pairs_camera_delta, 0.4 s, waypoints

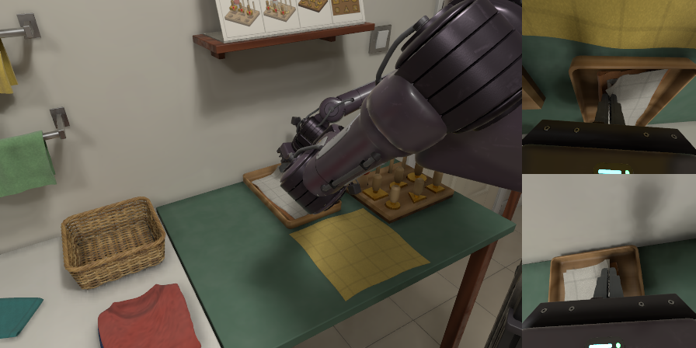R 76 -20 1229, -38 52 77, 87 -8 48, 2. L 161 60 1086, -28 61 75, -88 14 -45, 2. Base. Camera 648, -4 -86 -51

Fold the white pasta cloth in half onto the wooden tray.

R: position x=+0 y=+0 z=+0 rotation rx=+0.0 ry=+0.0 rz=+0.1 grip=+31 | L: position x=+0 y=+0 z=+0 rotation rx=+0.0 ry=+0.0 rz=+0.1 grip=+33 | base forward=+0 left=+0 turn_left=+0.0
